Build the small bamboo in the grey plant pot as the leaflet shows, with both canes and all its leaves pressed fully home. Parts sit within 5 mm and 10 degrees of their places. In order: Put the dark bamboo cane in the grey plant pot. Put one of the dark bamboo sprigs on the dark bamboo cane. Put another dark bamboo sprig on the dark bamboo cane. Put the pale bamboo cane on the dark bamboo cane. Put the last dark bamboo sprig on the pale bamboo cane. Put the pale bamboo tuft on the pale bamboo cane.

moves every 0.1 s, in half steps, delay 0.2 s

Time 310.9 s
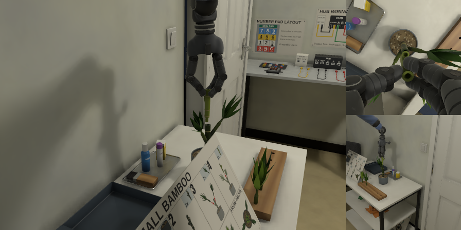C522 R526567472505600499599495510000t500489676i515509678m485514678e611422422

hold
hold
R503498498
R504502499502500499500
R506504498e488516508
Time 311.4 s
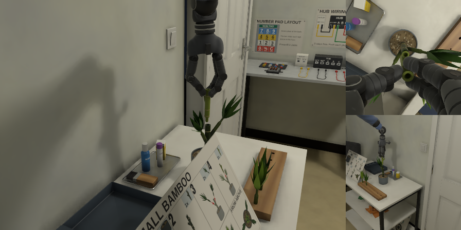C522 R527567472505600499599495510000t500489676i515509678m485514678e612422422

R506506498503498498500e490518511
R507506500503498498500e490520514
R504508499e491522515
R503508498e494524520
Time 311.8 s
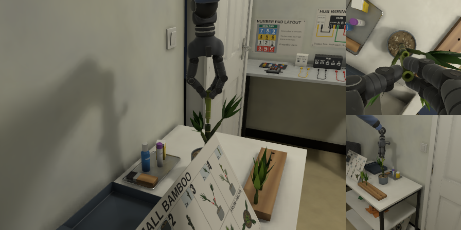C522 R527569472507600501599493511000t500489676i515509678m485514678e611423423

R503508498
R503506498
R501508497
R501506497
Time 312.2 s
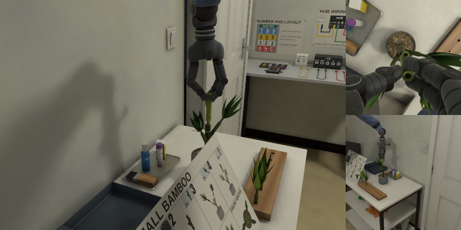C522 R528571472507600501599493511000t500489676i515509678m485514678e612425425

R503508498
R503510498t500508497m500489496
R503512498t500509496i500497499m500488495
R502512499t500510496
